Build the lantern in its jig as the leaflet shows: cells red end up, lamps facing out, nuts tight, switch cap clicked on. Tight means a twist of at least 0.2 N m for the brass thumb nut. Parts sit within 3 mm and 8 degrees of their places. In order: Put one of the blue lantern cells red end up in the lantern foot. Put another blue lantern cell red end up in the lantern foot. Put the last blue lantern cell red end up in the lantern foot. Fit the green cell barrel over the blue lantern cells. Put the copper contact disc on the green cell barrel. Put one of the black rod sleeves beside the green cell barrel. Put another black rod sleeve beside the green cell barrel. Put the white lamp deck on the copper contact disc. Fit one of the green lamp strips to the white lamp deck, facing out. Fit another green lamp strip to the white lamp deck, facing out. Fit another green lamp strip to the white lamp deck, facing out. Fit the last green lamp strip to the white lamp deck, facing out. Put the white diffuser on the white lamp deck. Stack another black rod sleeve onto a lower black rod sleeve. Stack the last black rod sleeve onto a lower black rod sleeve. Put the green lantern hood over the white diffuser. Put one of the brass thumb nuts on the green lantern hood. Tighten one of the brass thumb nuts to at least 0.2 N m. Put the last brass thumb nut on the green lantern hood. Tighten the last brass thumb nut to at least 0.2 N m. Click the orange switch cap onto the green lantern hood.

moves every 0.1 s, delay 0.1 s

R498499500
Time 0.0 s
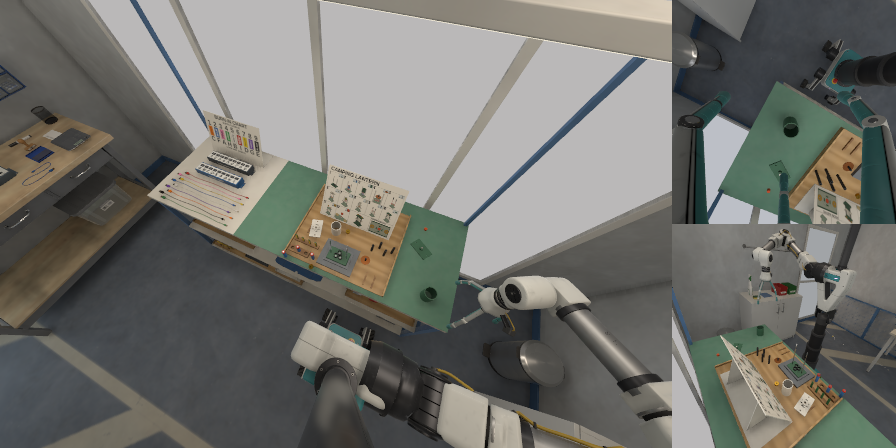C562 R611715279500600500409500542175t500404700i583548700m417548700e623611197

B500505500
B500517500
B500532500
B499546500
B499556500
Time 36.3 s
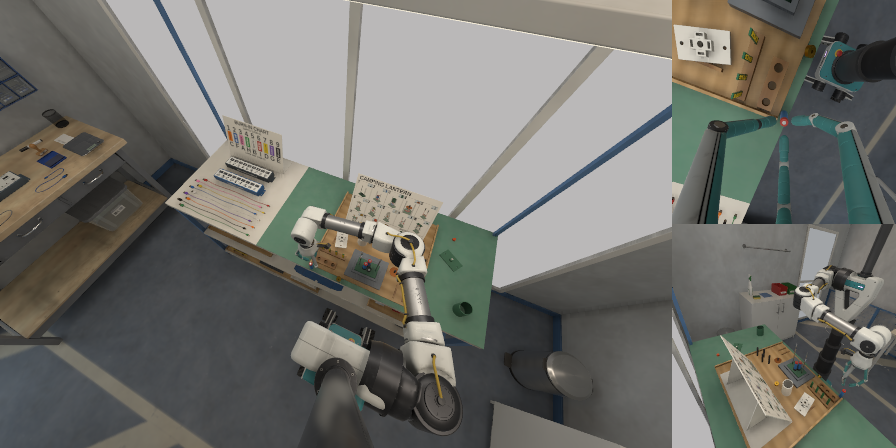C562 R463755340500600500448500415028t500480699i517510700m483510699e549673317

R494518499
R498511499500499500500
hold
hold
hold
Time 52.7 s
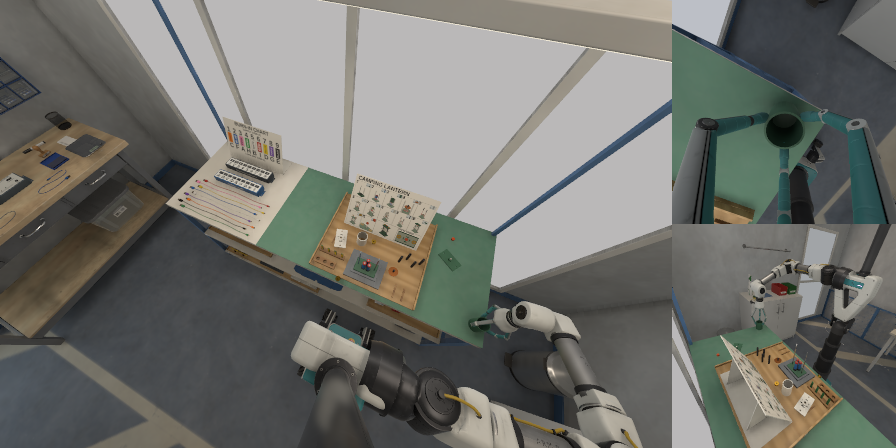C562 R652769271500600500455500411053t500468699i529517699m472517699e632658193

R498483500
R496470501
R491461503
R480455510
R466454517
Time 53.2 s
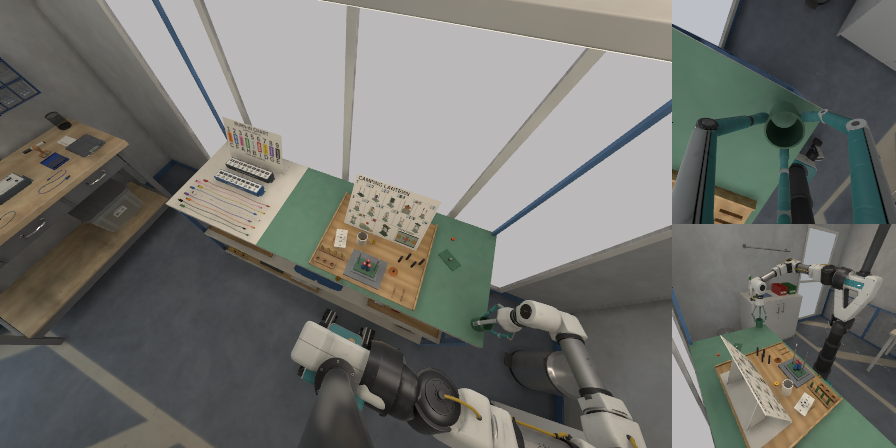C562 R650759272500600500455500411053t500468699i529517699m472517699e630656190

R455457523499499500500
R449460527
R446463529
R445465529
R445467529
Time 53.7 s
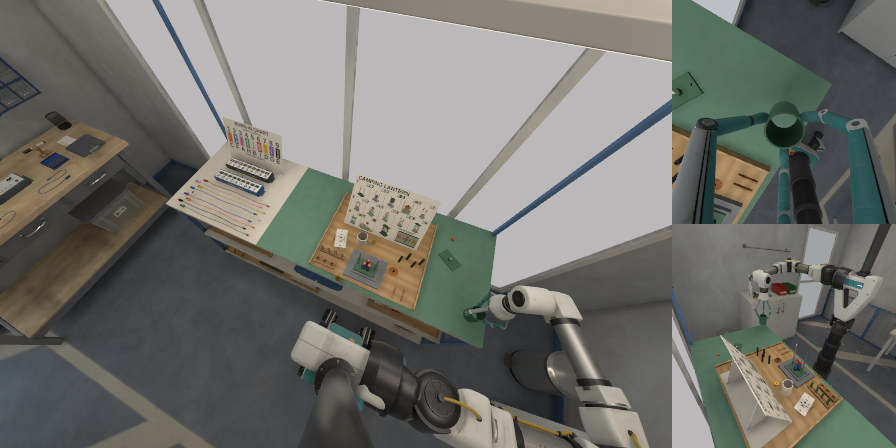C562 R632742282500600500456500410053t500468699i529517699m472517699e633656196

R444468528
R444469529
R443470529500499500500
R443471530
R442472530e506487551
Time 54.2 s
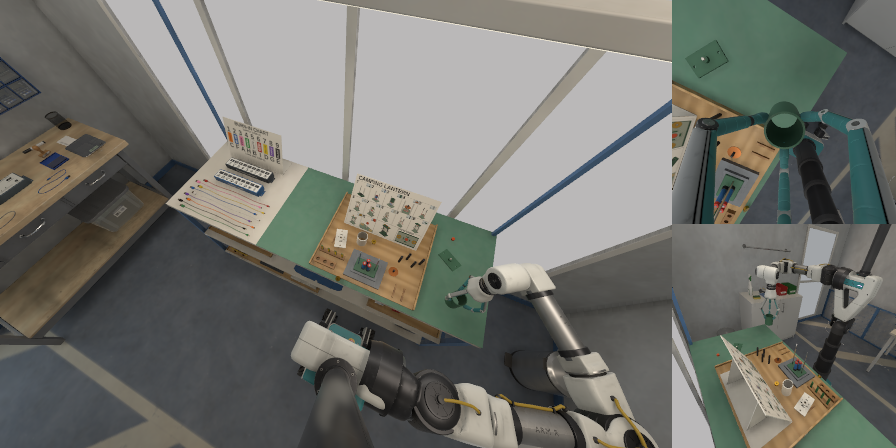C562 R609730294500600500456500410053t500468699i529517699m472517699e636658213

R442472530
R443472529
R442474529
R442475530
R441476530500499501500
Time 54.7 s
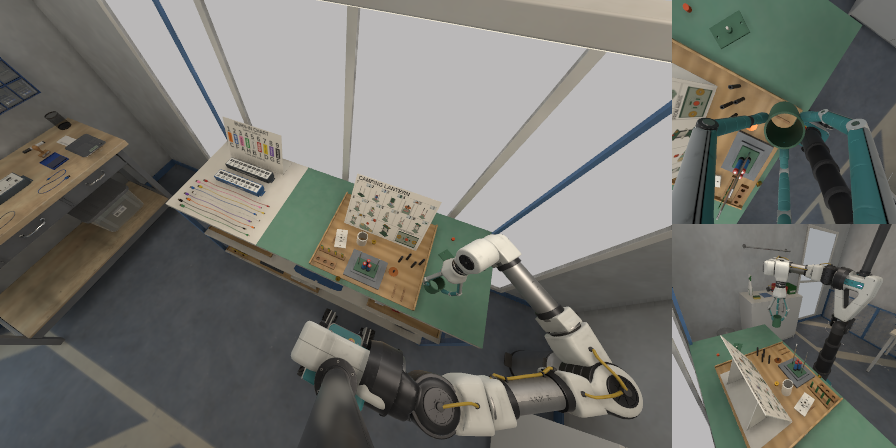C562 R586719307501600500456500410053t500468699i529517699m472517699e636653239

R441476530e483488563
R441477531e480485561
R440479531
R440481531
R439483530
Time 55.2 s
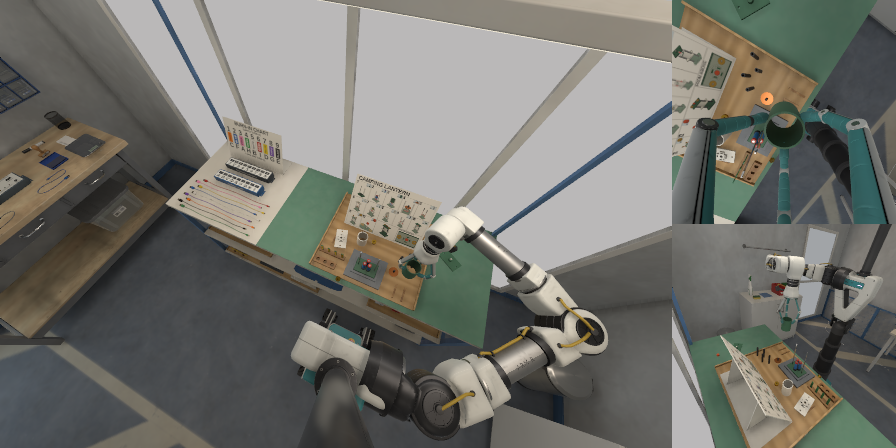C562 R562709320500600499457499410053t500468699i529517699m472517699e627647267

R439485531
R439491531500499500500
R441501531
R445513528
R461528519
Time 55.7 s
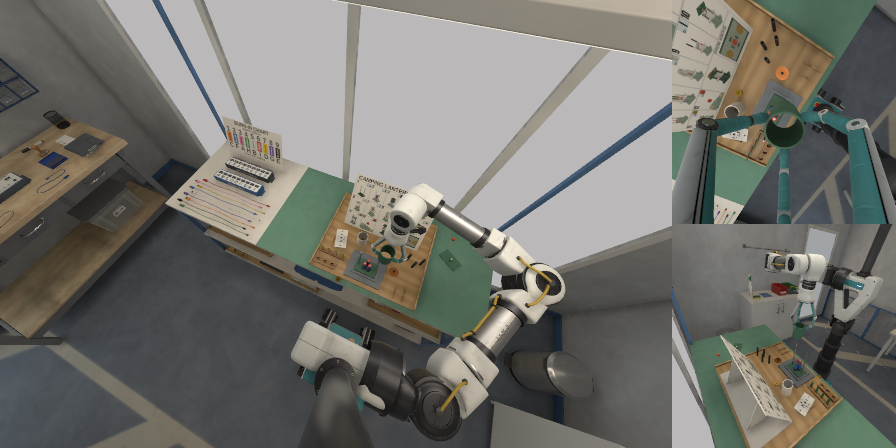C562 R538706333500600499458499409053t500468699i529517699m472517699e611644290

R478540509
R492547502
R498548499
R499547499
R499545499
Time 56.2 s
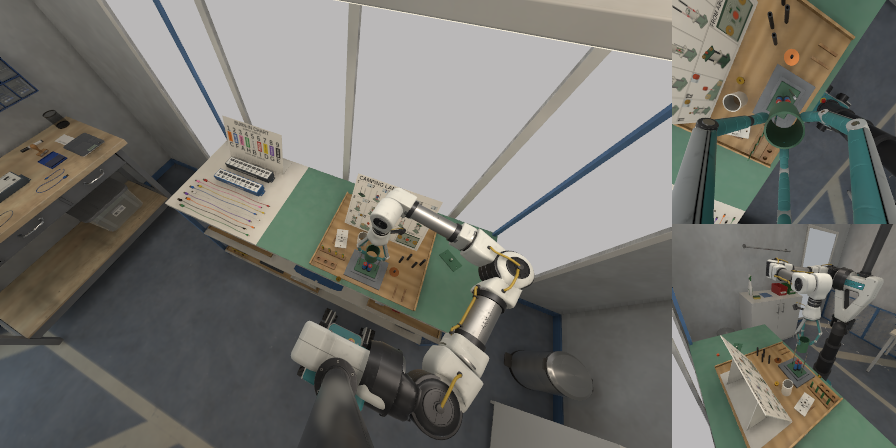C562 R531723336500600499458499409053t500468699i529517699m472517699e608654293

R499539499
R498532499
R498523499e500509499
R498516499
hold
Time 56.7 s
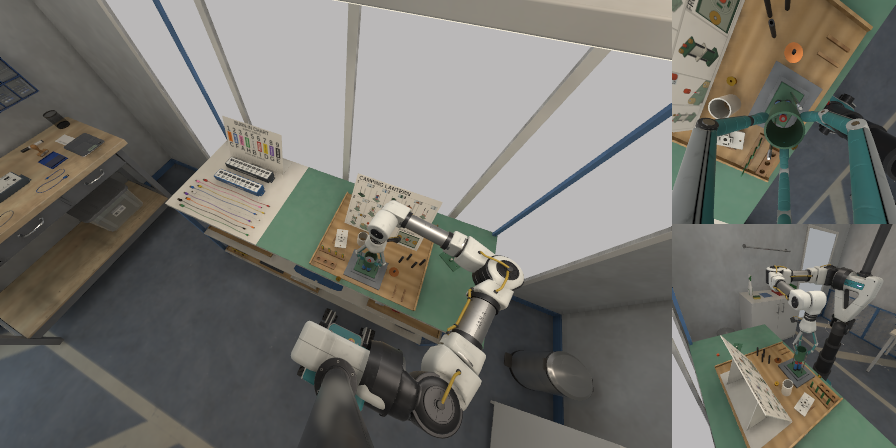C562 R531738336500600499458499409053t500468699i529517699m472517699e608661293

R499504499
R499500500501500500500
hold
hold
R498506500i479486494m520486494
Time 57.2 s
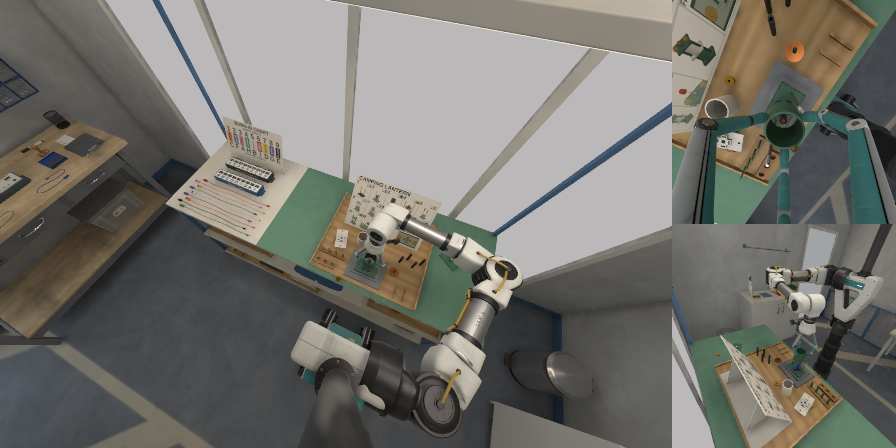C562 R531740337500600500458500409053t500468699i529517699m472517699e608661293

R498514501
R498522501
R498525500
R499526499
R499524499
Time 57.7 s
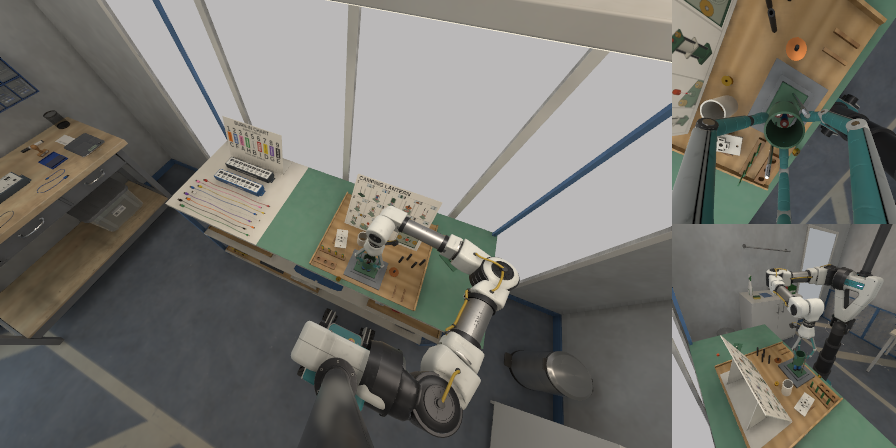C562 R531747337500600500458500409053t500467699i529517699m472516699e607666293

R499519499
R499515500
R498509500
R498506499
R498503499
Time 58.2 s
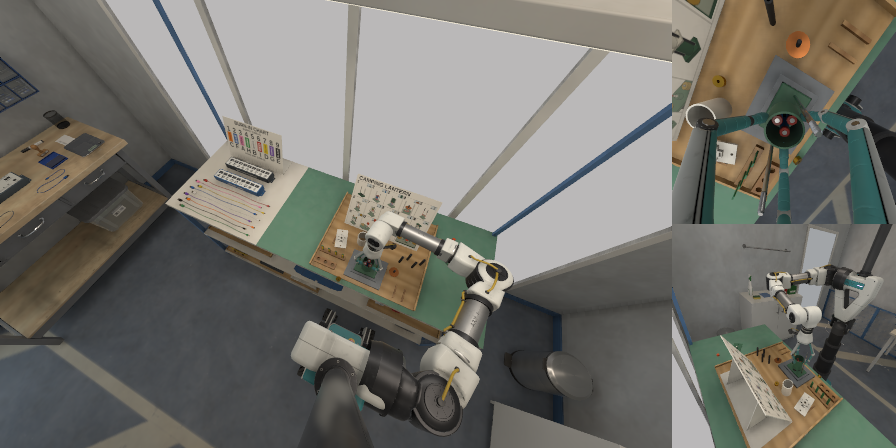C562 R531755337500600500458500409053t500467699i529517699m472516699e607669293

R499503499
R499503499
R499504499
R499504500
R499504500
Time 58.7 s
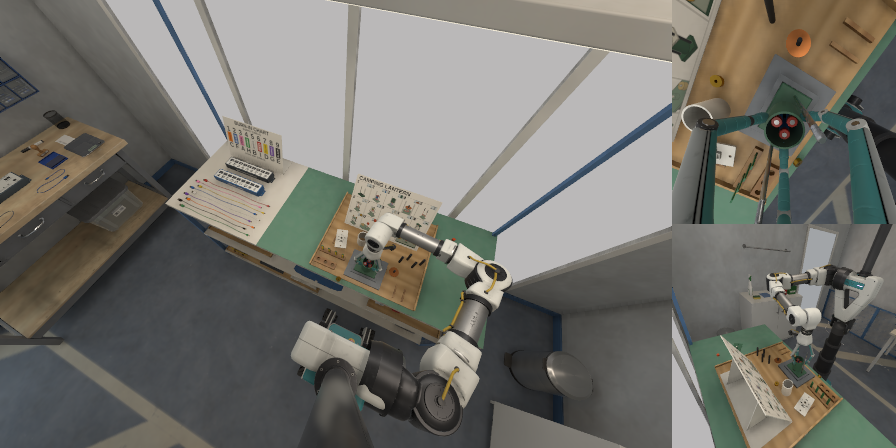C562 R531756337500600500458500409053t500467699i529517699m472516699e607670293

R498505500m521488494
R498505499
hold
hold
hold
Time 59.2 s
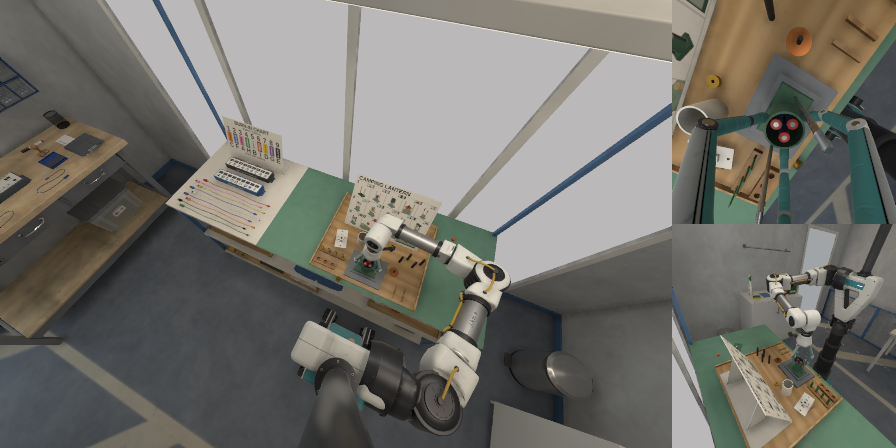C562 R531759337500600500458500409053t500468699i530517699m472517699e606671293

R499499500t500512498i484489496m515490496
Rt500504499i495496499m505497499
Rt500499500i501500500m499500500
Rt500499500i501501500m499501500
Rt500499500i501501500m498501500
Rt500498500i502501500m498501500
Rt500495500i504502500m495503500
Rt500495500i504502500
Ri502501500
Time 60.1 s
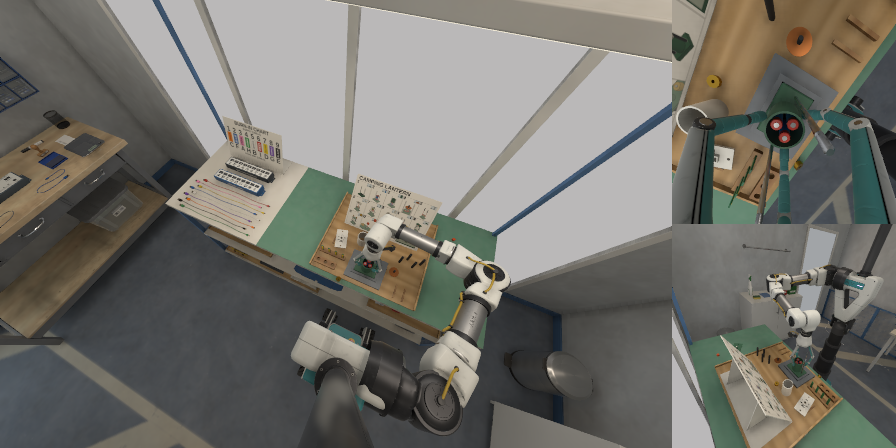C562 R531759337500600500458500409066t500461699i535520699m466520699e606671293

Rm499500500
R499498499
R499492499
R499484499
R498472500
R498463500t500502500i498499500m502499500
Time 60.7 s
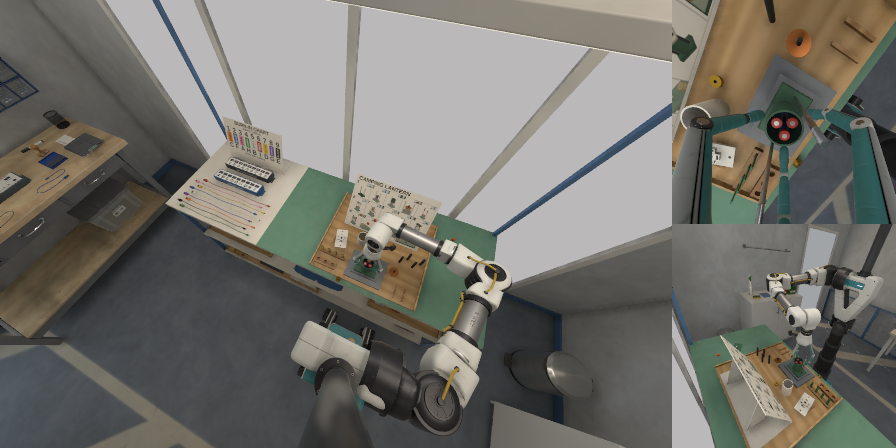C562 R531754337500600500458500409068t500460699i535520699m465520699e607669293

R498455499t500508500i493496500m507496500
R499450499t500511500i490494500m510494500
R504445499500498500500t500511500i490494500m510494500
R511442498499496500500t500511500i490494500m510494500
R524447497499494500500t500511500i490495500m510494500
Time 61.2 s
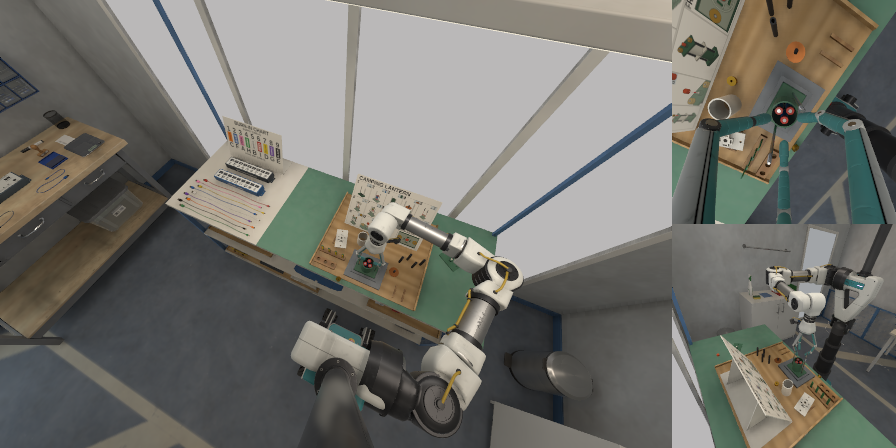C562 R533734337500600500460500409040t500474699i523513699m477513699e609659292

R538456495499494500500t500501500i497499500m503498500
R551476493500493500500t500507498i491495497m509495497e532485464
R557495492500493500500t500504500i497498500m503499500
R554519492500493499500t500504499i495497499m505497499
R547536494500493499500t500508498i490494497m511494497
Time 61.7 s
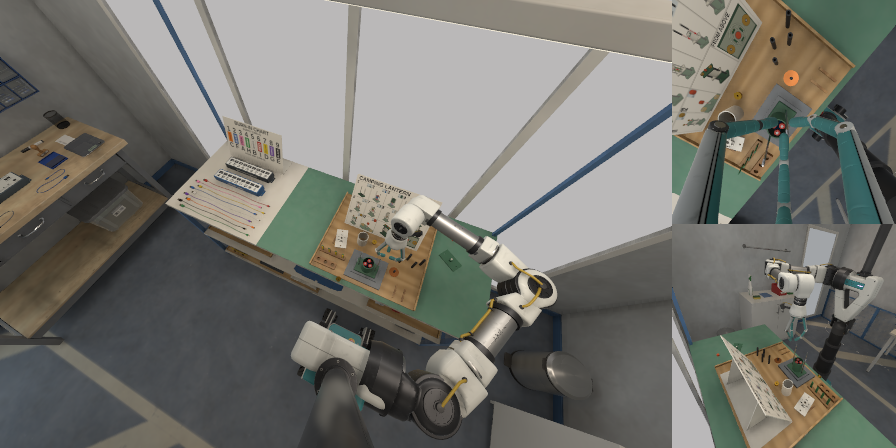C562 R552725335500600500469500405020t500483699i514508699m486508699e621654278

R536550495500493499500t500499500i500500501m499500500
R528556497500493500500t500504500i495497499m504497499
R519561497500494500500t500496502i506504503m493504503
R514562498500494500500
R508560497501494499500m495503502
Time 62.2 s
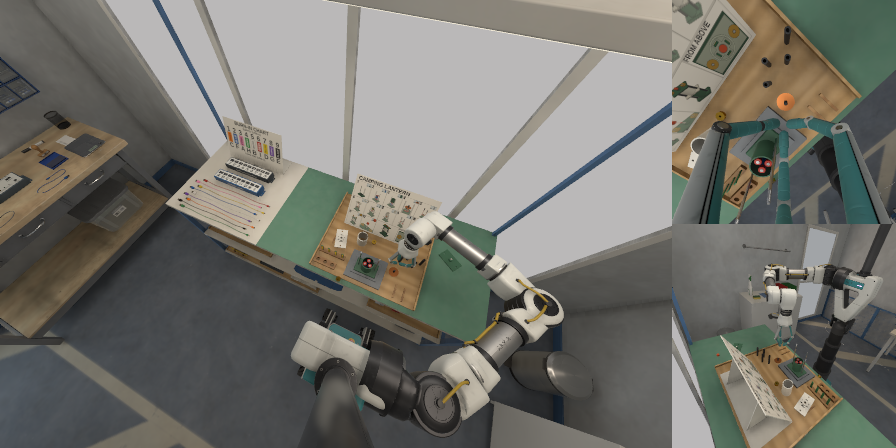C562 R564749333499600499478499402017t500484699i513507699m487507699e625665270

R505553498501494499500
R502542498501495499500i501500500e498516498
R500531499
R499522500501498500500
R498515500
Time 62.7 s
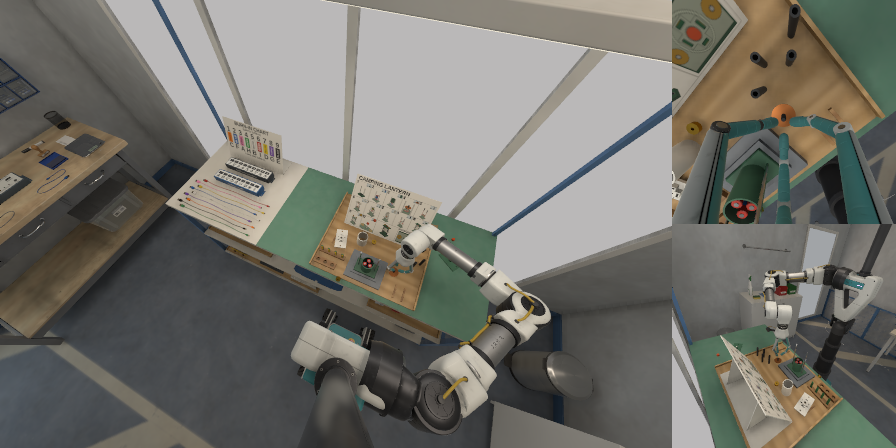C562 R566767333500600500484500401020t500484699i515508700m486508700e624672270

R499508499
R499503499500500500500
hold
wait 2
R498504500
R498510500
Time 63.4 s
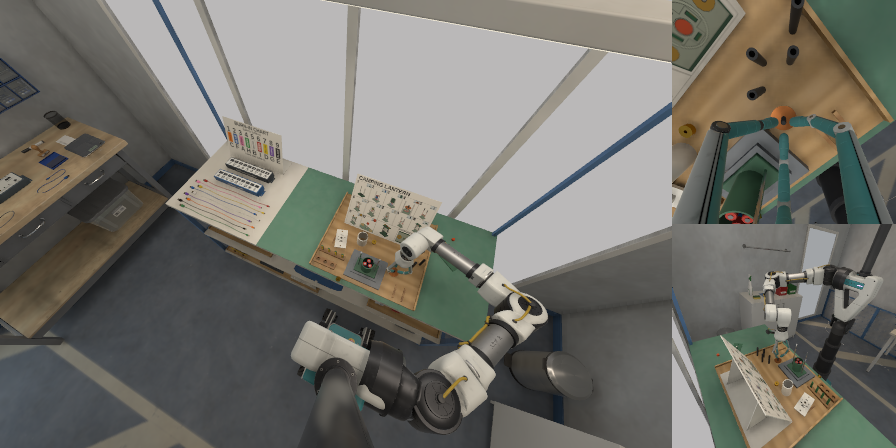C562 R566769333500600500484500401020t500484699i515508700m486508700e624674270

R499514499
R499514499
R499512499
R498509499
R499505500
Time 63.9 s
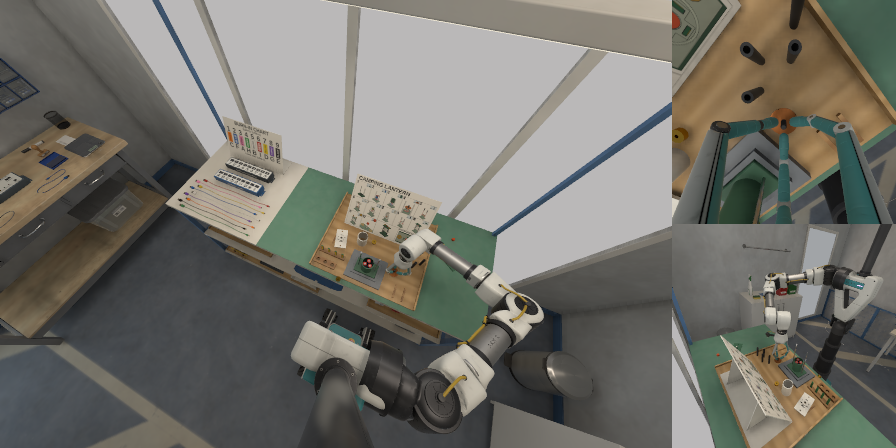C562 R566775333500600500485500401020t500484699i515508700m486508700e623676270

hold
hold
hold
Rt500504500i496498500m504497500
hold
Rt500504500i496498500m505497500
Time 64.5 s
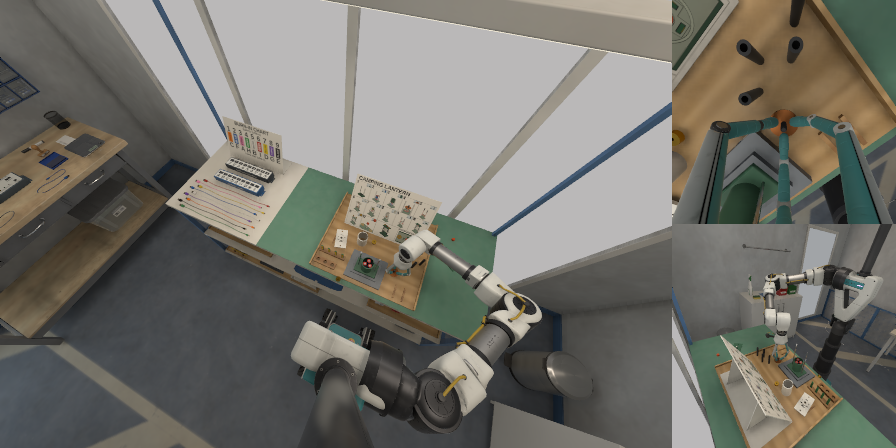C562 R566776333500600500484500401016t500486699i513507700m487507700e623677270

Rt500504501i496497500m505498500
Ri496497500m505498500
Rt500505500i496498500m505497500
Rt500503498i496498498m504498498
Rt500507497i491495496m509495496
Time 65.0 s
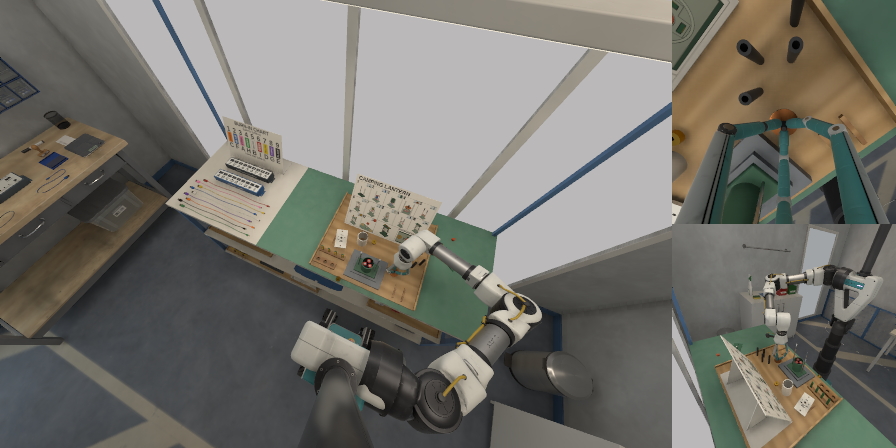C562 R566776333500600500484500401007t500490700i509505700m492505701e623677270

Rt500508496i489493494m511493494
Rt500508497i489494495
R498495499i490494496m510494496
R498488499
R498476500
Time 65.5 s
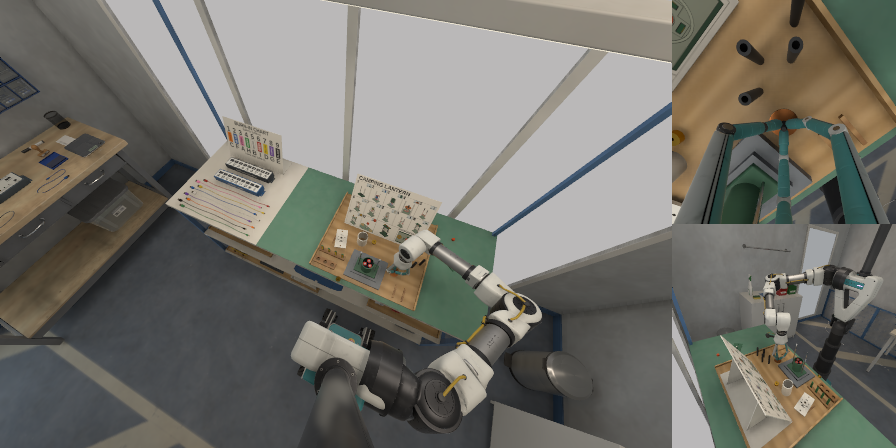C562 R566775333500600500484500401005t500490699i508505699m493504699e623676270

R497463500500502500500
R493451500500503500500
R487441501499505500500
R481435502499505500500e500471509
R477433502499506500500
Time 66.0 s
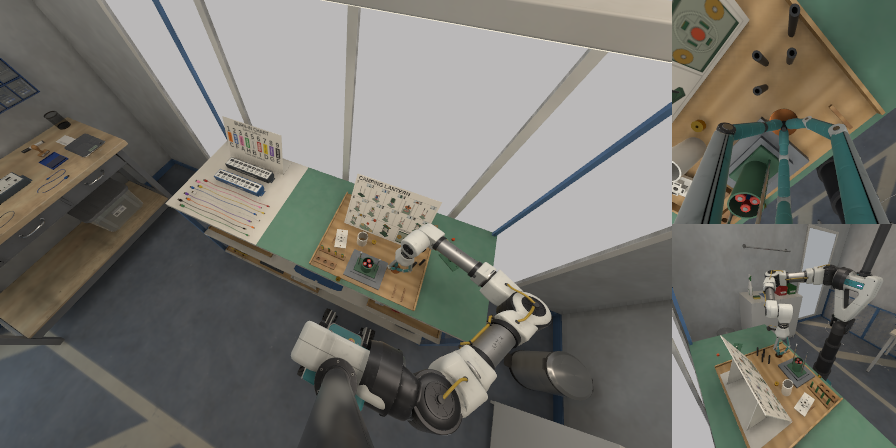C562 R564758333500600500481500402006t500490699i508505699m493504699e624668271

R473434502500506500500
R471435502500506499500
R468436503500506499500
R465438503499506500500
R459442504499506500500
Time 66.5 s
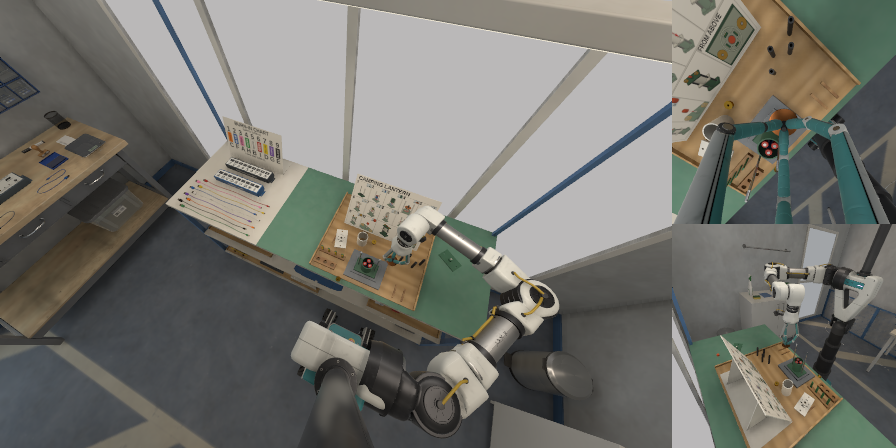C562 R553731335500600501472501404006t500490699i508505699m493504699e620656279

R454448504499506500500
R451469504500506500500e474482530
R454502504500506500500
R464535503500506500500
R477556502500506500500
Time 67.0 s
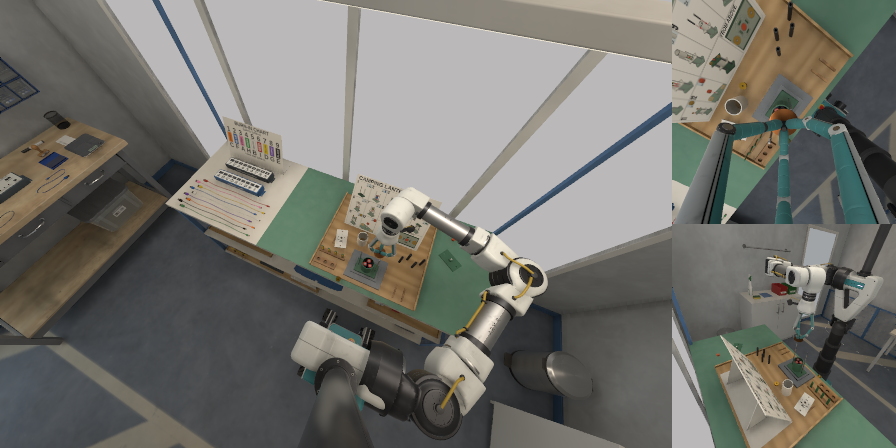C562 R535718336500600500464500407006t500491699i508505699m493504699e610651292

R488562500500506500500
R495559499
R498550498
R498538499
R499528499
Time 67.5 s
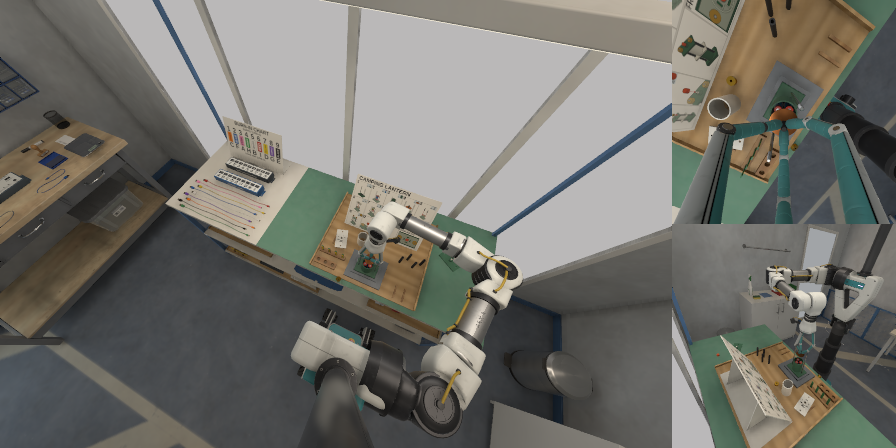C562 R531742337501600499458500409006t500491699i508505699m493504699e608664293

R498519500
R499512499t500507498m511495496
hold
hold
hold
